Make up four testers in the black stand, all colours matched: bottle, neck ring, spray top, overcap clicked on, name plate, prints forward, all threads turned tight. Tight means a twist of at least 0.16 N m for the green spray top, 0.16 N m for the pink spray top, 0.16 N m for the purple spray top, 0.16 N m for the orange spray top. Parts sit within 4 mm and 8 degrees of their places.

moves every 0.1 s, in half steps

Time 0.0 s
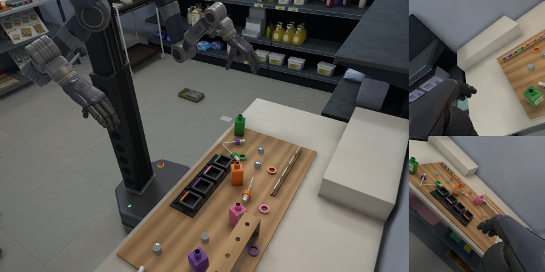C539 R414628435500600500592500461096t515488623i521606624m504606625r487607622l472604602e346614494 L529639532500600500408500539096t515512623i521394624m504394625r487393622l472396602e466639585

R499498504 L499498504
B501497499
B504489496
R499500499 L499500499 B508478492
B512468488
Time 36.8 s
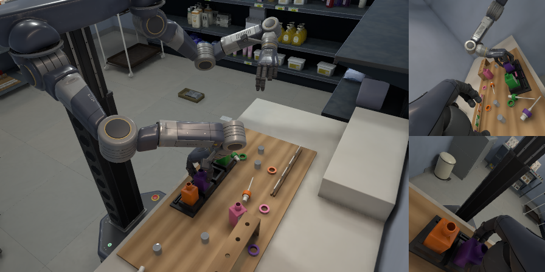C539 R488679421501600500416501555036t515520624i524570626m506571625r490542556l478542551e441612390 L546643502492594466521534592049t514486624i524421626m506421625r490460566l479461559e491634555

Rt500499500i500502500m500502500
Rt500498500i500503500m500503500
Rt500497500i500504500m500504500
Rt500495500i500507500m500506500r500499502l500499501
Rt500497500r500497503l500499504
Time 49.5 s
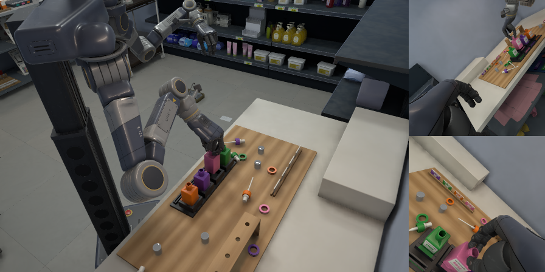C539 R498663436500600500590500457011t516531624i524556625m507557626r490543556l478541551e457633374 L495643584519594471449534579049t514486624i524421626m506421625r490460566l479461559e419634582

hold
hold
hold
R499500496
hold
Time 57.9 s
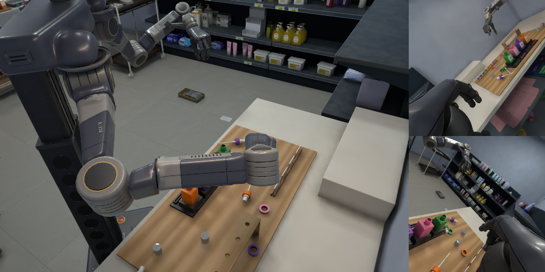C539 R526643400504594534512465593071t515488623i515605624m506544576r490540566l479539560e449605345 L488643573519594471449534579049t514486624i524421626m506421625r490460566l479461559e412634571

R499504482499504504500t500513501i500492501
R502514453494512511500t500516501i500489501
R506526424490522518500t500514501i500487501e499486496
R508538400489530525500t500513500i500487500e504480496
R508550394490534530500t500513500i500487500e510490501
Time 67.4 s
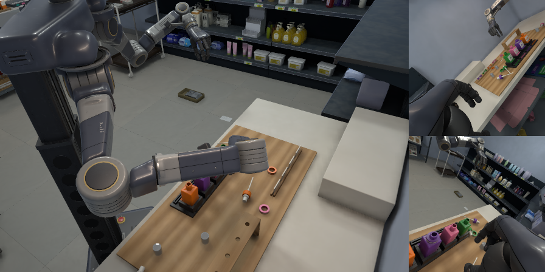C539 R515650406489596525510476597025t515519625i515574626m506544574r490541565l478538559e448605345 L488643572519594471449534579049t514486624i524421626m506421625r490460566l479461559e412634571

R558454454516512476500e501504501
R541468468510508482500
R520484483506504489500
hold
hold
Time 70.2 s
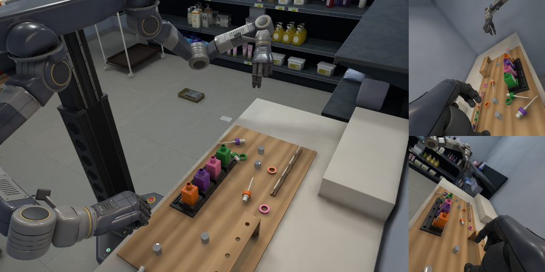C539 R454643352526594522572466561025t515519625i515574626m506544574r490540566l478539559e362606363 L543643506494594466516534593049t514486624i524421626m506421625r490460566l479461559e484634557

B500508469
B500505480
B500502491
hold
hold
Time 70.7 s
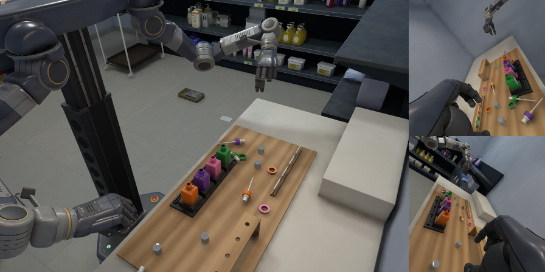C539 R448643351527594521575466557025t515519625i515574626m506544574r490540566l478539559e355606368 L545643500492594467521534592049t514486624i524421626m506421625r490460566l479461559e490634553

hold
hold
L500514480504500499500t501497500i500503500m500502500
L502530453509502497500t501495500i499503500
L503546429511504497500t500497500i500502500m500502500
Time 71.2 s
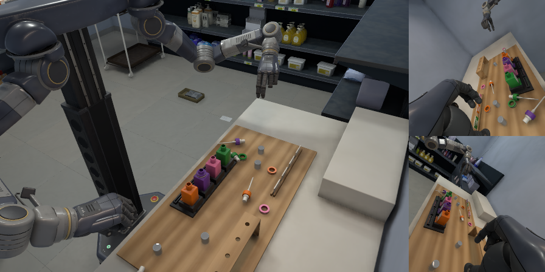C539 R448643351527594521575466557025t515519625i515574626m506544574r490540566l478539559e356606368 L546647493493595471522530593044t515482624i524423626m506423625r490460566l479461559e491635551

L506556415513504496500t500494499i500503499m500503499r500500499
L506560410514504494500t500501500i500501500m500501500r500499500
L505560408516504496500
L505560408514502494500i500499500
L506558410514502494500t500501500m500499500e526488449
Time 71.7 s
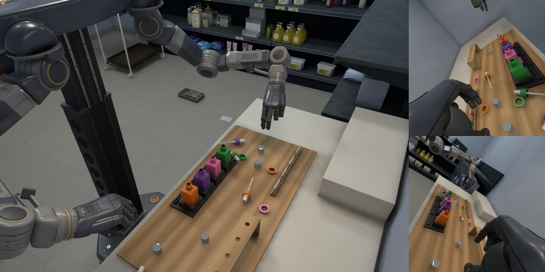C539 R448643351527594521575466557025t515519625i515574626m506544574r490540566l478539559e355606368 L548665468495599485526516595043t515483624i524424625m506424625r490459566l479461559e496635538

L506560410516504493500r500501500e529482444
L506560410516504493500e527480434
L506558410513504493500e525476425
L506556418511502494500e520474424
L503548446507500496500
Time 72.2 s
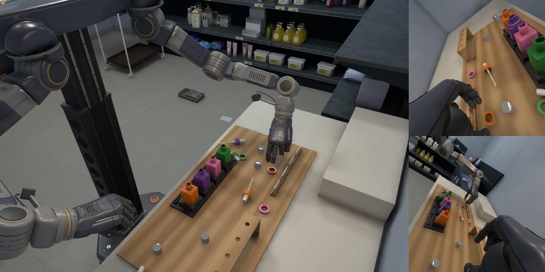C539 R448643351527594521575466557025t515519625i515574626m506544574r490540566l478539559e355606368 L551680446498600498530502595044t515483624i524424625m506423625r490460566l479461559e504629520

L502534476504500496500
L500516494
L499504501
hold
hold
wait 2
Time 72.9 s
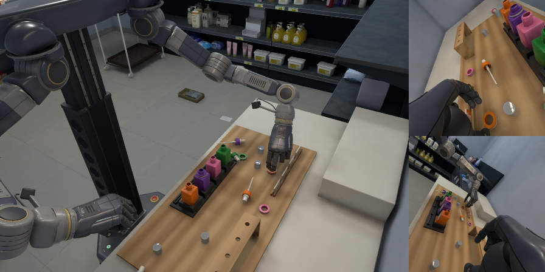C539 R448643351527594521575466557025t515519625i515574626m506544574r490540566l478539559e355606368 L551685442500600500530500595044t515483624i524424625m506423625r490460566l479461559e504628516

L500498503
L500498506
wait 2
L499498501
hold
L499510501
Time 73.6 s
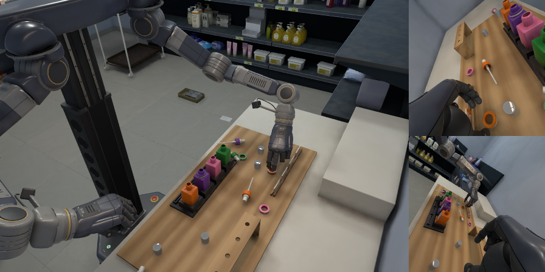C539 R448643351527594521575466557025t515519625i515574626m506544574r490540566l478539559e355606368 L551685443500600500530500595044t515483624i524424625m506423625r490460566l479461559e504628516

L497530503
L497542503
L500542503
L499530501t500495500i500505500m500505500
L497512503
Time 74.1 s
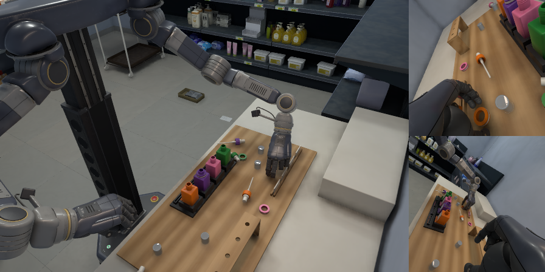C539 R448643351527594521575466557025t515519625i515574626m506544574r490540566l478539559e355606368 L551694443500600500530500595042t515482624i524425625m506424625r490460566l479461559e503629512

Lm500505500
Lt500496500i500504500m500505500
Lt500496500i500504500m500505500
Lt500496500i500504500m500505500
Lt500496500i500504500m500505500
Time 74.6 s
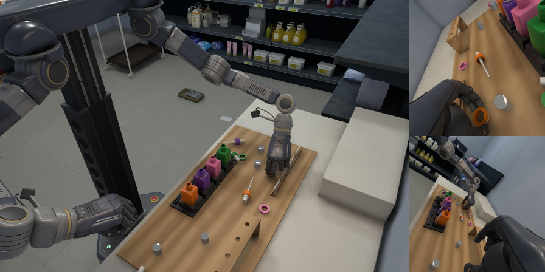C539 R448643351527594521575466557025t515519625i515574626m506544574r490540566l478539559e355606368 L551694443500600500530500595029t515476625i524432625m506432625r490460566l479461559e503630513

Lt499500500i500504500m499500500
Li500505500m500499500
Lt500494499i499501500m500503499
Lt502487497i499502499m500506498r500500497l500500498
Lt502489498m500505499
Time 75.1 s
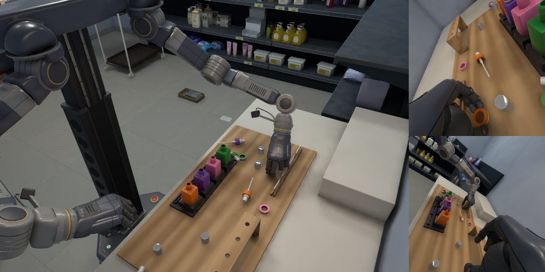C539 R448643351527594521575466557025t515519625i515574626m506544574r490540566l478539559e355606368 L551694443500600500530500595026t515476624i524434626m506434625r490460565l479461559e503630513

L499486501t502490498i500504499r500500497l501500497
L497460500500502500500t501490498r500500497l501499497
L484442496500510500500t500490498i499505499m500506498r500500497
L461438486500520500500r500500497l500500498
L434444473499532501500r500500497l500500498
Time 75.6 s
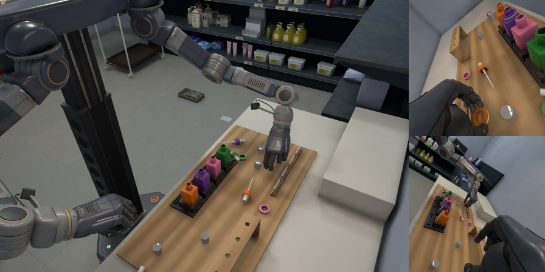C539 R448643351527594521575466557025t515519625i515574626m506544574r490540566l478539559e355606368 L547684441500600500537500593026t515475624i524434625m506434626r490460561l479460555e503629515

L415452463499542501500t501488497i499506498l500500498e504492484
L406454458500548500500t501487497m500507497r500499498l500499498e506486475
L404454457500550500500t501486496i499507498r500499498e503484463
L404456457501550501500l500499499e502484453
L403456458501550501500r499499499l500499499e502480448
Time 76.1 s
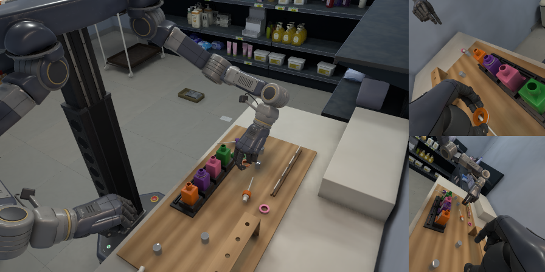C539 R448643351527594521575466557025t515519625i515574626m506544574r490540566l478539559e355606368 L523671428501600500574500568025t515474624i524434625m506434625r491459557l479460552e504627508

L400454455499552501500t501486497
L396452454499554501500
L396460454501554501500r500498499l500499499
L400472455501550501500
L407490460499546501500
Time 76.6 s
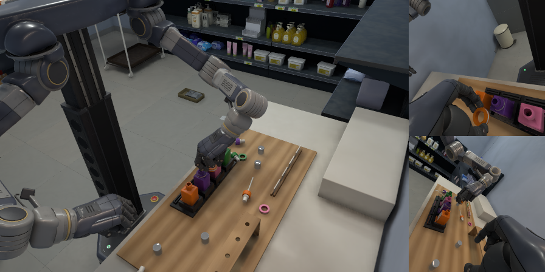C539 R448643351527594521575466557025t515519625i515574626m506544574r490540566l478539559e355606368 L498661415500600500596500528025t515475624i524434625m506434625r490458556l478458551e501620489

L417510464499544501500
L434522473500534500500
L456528484500522500500
L477522494499512501500
L492508500
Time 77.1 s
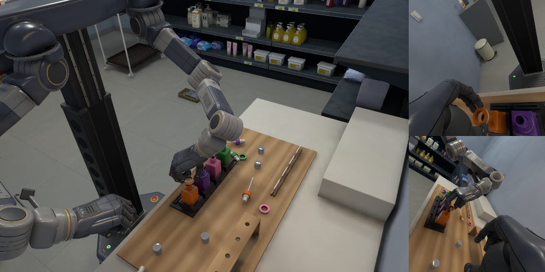C539 R448643351527594521575466557025t515519625i515574626m506544574r490540566l478539559e355606368 L480666407500600500600500495025t515475624i524434625m506434625r490457556l478458551e494618476

hold
L500498503
hold
L499508504
L499522504e499498496
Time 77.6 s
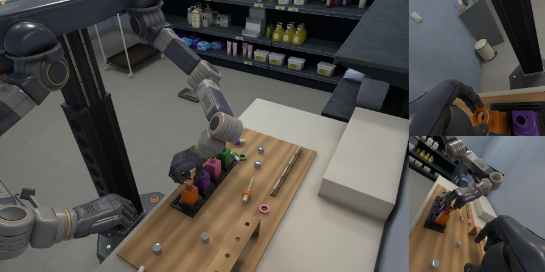C539 R448643351527594521575466557025t515519625i515574626m506544574r490540566l478539559e355606368 L479667406499600500600501495025t515475624i524434625m506434625r490457556l478458551e493618476

L499530504501500499500
L500532503
L497526503
hold
hold
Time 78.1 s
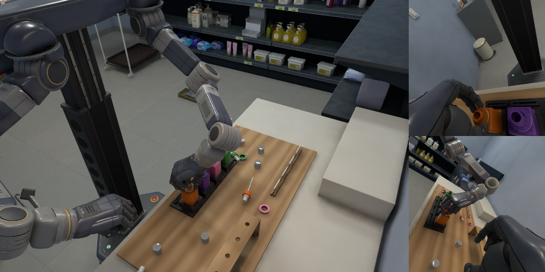C539 R448643351527594521575466557025t515519625i515574626m506544574r490540566l478539559e355606368 L479674406500600501600500495025t515475624i524434625m506434625r490457556l478458551e492619475

hold
L501498504
Lt500489498i500505499m500505499
Lt500496500i500502500m500502500
Lt500501500i500499500m500499500
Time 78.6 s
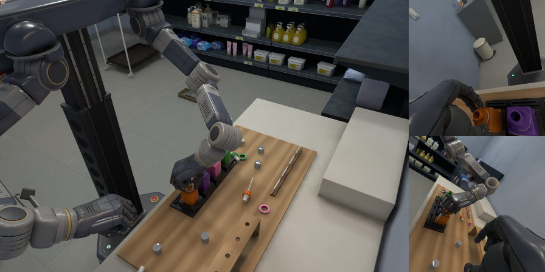C539 R448643351527594521575466557025t515519625i515574626m506544574r490540566l478539559e355606368 L479674406500600501600500495027t515475625i524434625m506433626r490457556l478458551e492619476

Lt500502500i499498500m500498500
Lt500503500i499496500m500497500
Lt500504500i500496500m500496500
Lt500504500i500495500m500494500r500500503l500502504
Lr500501504l500501503
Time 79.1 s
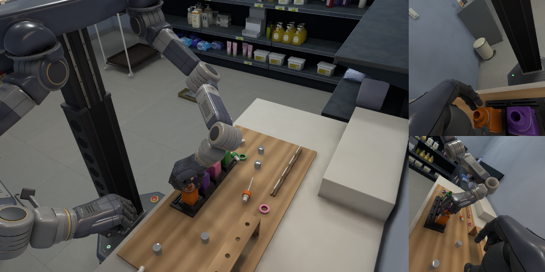C539 R448643351527594521575466557025t515519625i515574626m506544574r490540566l478539559e355606368 L479674406500600501600500495036t515480625i524429625m506429626r490457557l478458551e492619475

Li500497500r500502507l501502506
Ll500500503
L500494503r500500503l500500503
L503472503500496500500r500500502l500500502
L510450501500488500500t500502500i500498500m500498500r500500502
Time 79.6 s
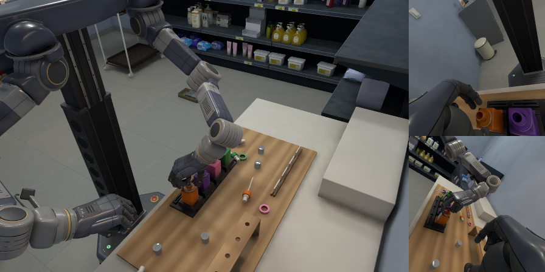C539 R448643351527594521575466557025t515519625i515574626m506544574r490540566l478539559e355606368 L480669406500600501600500498040t515481625i524426625m506426626r490459564l478460558e493618476

L533448499500468500500
L558460496500448500500l501500501
L575482493499434501500r500501501
L581502494499426499500l500501501e527514547
L588520492499420499500l500501501e521520550
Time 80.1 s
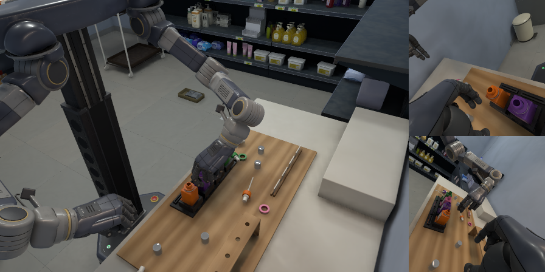C539 R448643351527594521575466557025t515519625i515574626m506544574r490540566l478539559e355606368 L498664404500600501585500552044t515483625i524424625m506424626r490460566l479461559e500620486

L592532491499416499500e512524544
L592538491500418500500e505524537
L588538489499422499500e501520527
L586540491500422497500e498516521
L585540492500422497500
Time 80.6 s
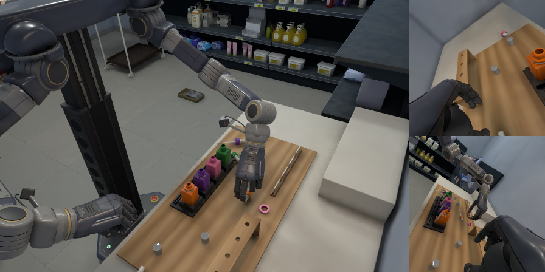C539 R448643351527594521575466557025t515519625i515574626m506544574r490540566l478539559e355606368 L524675402499600501524499597044t515483625i524424625m506424626r490460566l479461560e501625495

L582540492500424497500
L579538492500430497500
L554536495500452497500
L527532499500474497500
L508520500
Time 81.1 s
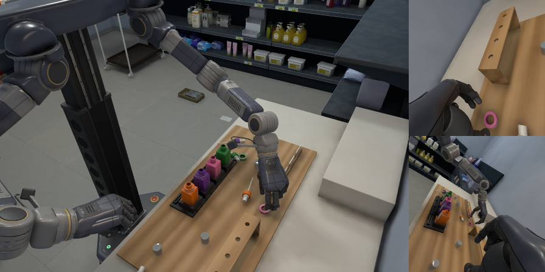C539 R448643351527594521575466557025t515519625i515574626m506544574r490540566l478539559e355606368 L539684400499600501478498598044t515483625i524424625m506424626r490460566l479461560e500626494

L500506503499498499500
hold
hold
L497520503
L494540506499500499500
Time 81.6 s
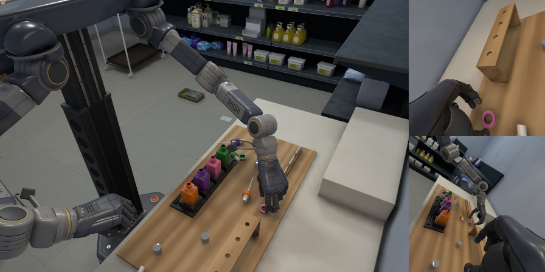C539 R448643351527594521575466557025t515519625i515574626m506544574r490540566l478539559e355606368 L539688400500600501478499597044t515483625i524424625m506424626r490460566l479461560e499627494

L494544506
L497536503t500495500i500504500m500505500
L499520504t500494500i500505500m500506500
L499506504i500505500m500506500
Lt500495500i500505500m500506500
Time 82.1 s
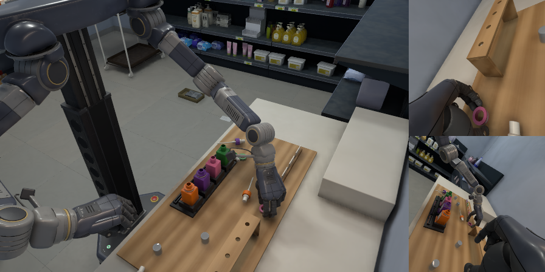C539 R448643351527594521575466557025t515519625i515574626m506544574r490540566l478539559e355606368 L538694400500600500478500597033t515478625i523429625m506430626r490460566l479461560e497629493

Lt500495500i500505500m500506500
Lt500494500i500505500m500506500
Lt500497500i500505500m500503500
Lt500497499i500501500m500502499
Lt501491498i500502499m500504498r500500499l500500499
Lt501485496i499504498m500506497r500500497l501500497
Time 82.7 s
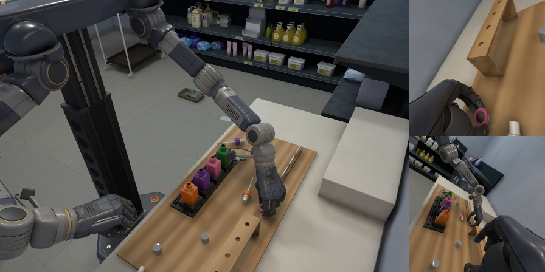C539 R448643351527594521575466557025t515519625i515574626m506544574r490540566l478539559e355606368 L538694400500600500478500597027t515476625i524433626m507434626r490460566l478461560e496629492

L500494503t501482495i499507498m499508497
L499472504t501483496r500500497l501499497
L494446506499502499500r500500497l501500497e521490519
L483428517500504500500t501485496m500508497r500500497l500500498e521494533
L473422530500508500500r500500497l500500498e517504543
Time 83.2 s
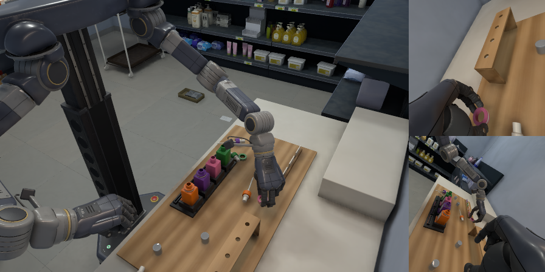C539 R448643351527594521575466557025t515519625i515574626m506544574r490540566l478539559e355606368 L536682402501600500480500598025t515474624i524433625m506434625r490460561l479461555e500628498

L460430542499510501500
L446444553501512501500r500499497l500499498
L429454567501514501500
L417462579501516501500
L415472584501516501500t500485496r499499499l500499499e474536571
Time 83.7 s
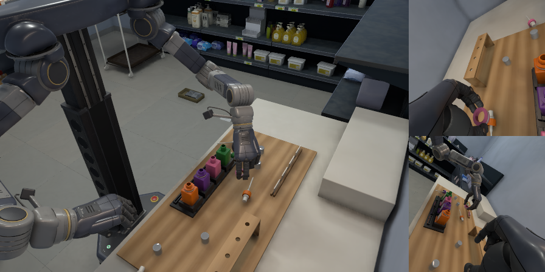C539 R448643351527594521575466557025t515519625i515574626m506544574r490540566l478539559e355606368 L518669419501600500492500600025t515474624i524433625m506434625r490459558l479460552e497636515

L416478583501516501500e468532565
L420480579501516501500e463532556
L429482570501514501500r500499499l500499499e461528546
L449494551501510501500e469522531
L469506531501506501500e479514518
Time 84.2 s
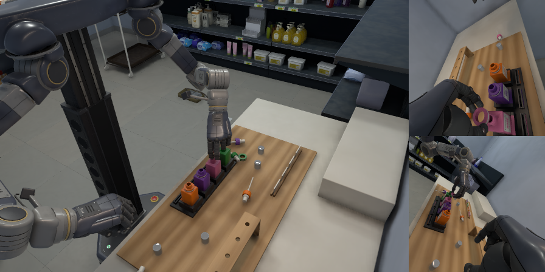C539 R448643351527594521575466557025t515519625i515574626m506544574r490540566l478539559e356606368 L499665435501600499504501600025t515474624i524433625m506434625r490458556l478458551e487645530

L484508515
hold
hold
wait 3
L500500503
L501500504
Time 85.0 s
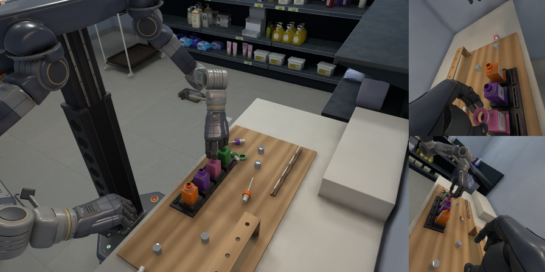C539 R448643351527594521575466557025t515519625i515574626m506544574r490540566l478539559e355606368 L498666436501600500504500600025t515474624i524433625m506434625r490458556l478458551e485646531

hold
L499500504
hold
hold
L500514500500500503500
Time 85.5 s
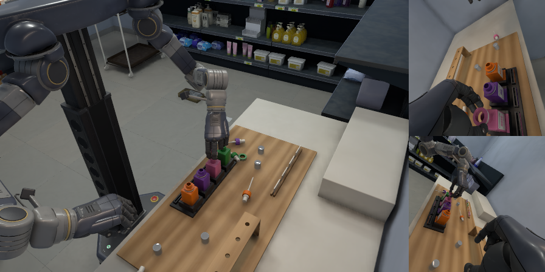C539 R448643351527594521575466557025t515519625i515574626m506544574r490540566l478539559e356606368 L498666436501600500504500600025t515474624i524433625m506434625r490458556l478458551e485646531

L500528497
L499532499
L500528503
L499516504
hold
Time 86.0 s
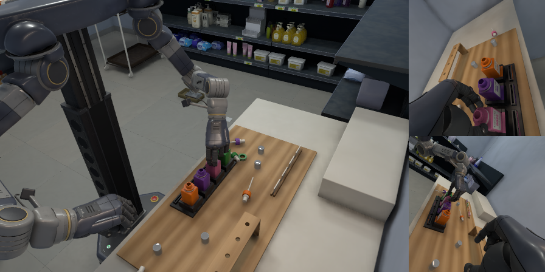C539 R448643351527594521575466557025t515519625i515574626m506544574r490540566l478539559e356606368 L498673436499600500504500600025t515474624i524433625m506434625r490458556l478458551e482648531

L500500503
hold
Lt500489497i499506498m500506498r500499500
Lt500496499i500502499m500502499
Lt500501500i500499500m500499500r500501500
Lt500502500i500497500m500498500r500501500
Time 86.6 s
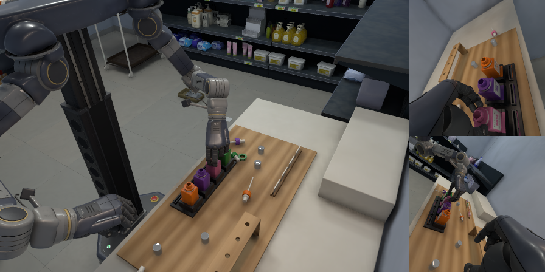C539 R448643351527594521575466557025t515519625i515574626m506544574r490540566l478539559e356606368 L498673436500600500504500600028t515476624i524433625m506433626r490458556l478458551e481648531

Lt500503500i500496500m500497500
Lt500504500i500496500m500496500
Lt500504500i500495500m500493500r500500503l501502502
Lr500501504l500501503
Lm500497500r500501507l501502506
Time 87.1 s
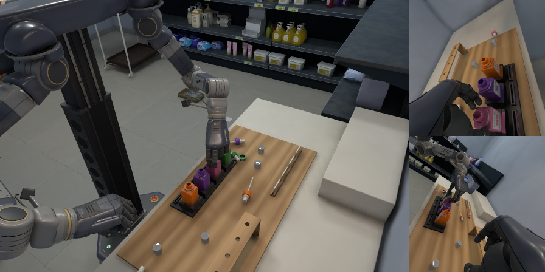C539 R448643351527594521575466557025t515519625i515574626m506544574r490540566l478539559e356606368 L498673436500600500504500600039t515480624i524427625m506426626r490459559l478459553e481648531

Lr500501506l500501503
L500496503l501502503
L501474504r500500502l500501503
L507452510r500500502
L524446524500494500500
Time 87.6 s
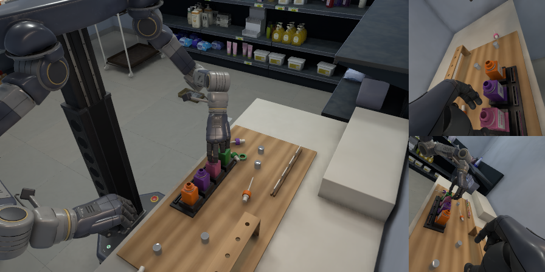C539 R448643351527594521575466557025t515519625i515574626m506544574r490540566l478539559e356606368 L500667437500600500504500600040t515481624i524426625m506426626r490460566l478461559e484647531

L542456540500488500500t500502500i500498500m500498500
L562486560500484500500
L576518571500482500500e476506541
L577542573500482500500e467512538
L572556567500482500500e463514528
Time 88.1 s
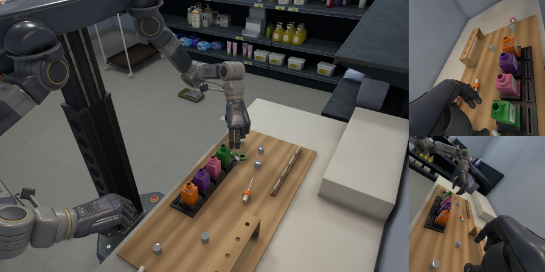C539 R448643351527594521575466557025t515519625i515574626m506544574r490540566l478539559e356606368 L518669454500600500488500599044t514483624i524424625m506424626r490460566l478461559e480647539

L556566554500484500500
L541570538501486499500
L524560524501490499500
L510542513
L503520506
